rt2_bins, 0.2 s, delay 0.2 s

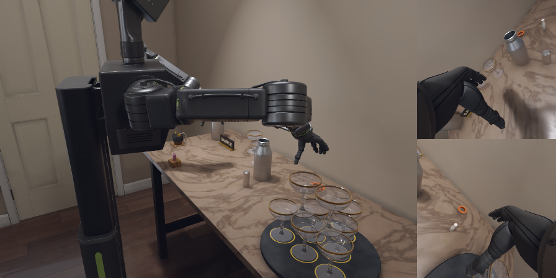R 602 -63 235, 7 3 -100, 92 38 7, 81, tips 13 -21 98, 18 98 100, 4 100 100, -11 100 96, -23 97 78. L 389 415 232, 0 0 -100, -100 0 0, 81, tips 13 10 103, 18 -89 104, 3 -90 105, -11 -90 102, -24 -88 86. Base. Camera 44 -920 675, 22 91 -35, 97 -24 -2

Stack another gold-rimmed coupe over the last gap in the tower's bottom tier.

0 128 128 128 128 128 128 0 128 128 128 128 128 128 128 128 128 128 128 128 128 128 128 128 128 128 128 128 128 0 128 128 128 128 128 128 128 128 128 128 128 128 128 128 128 133 148 132
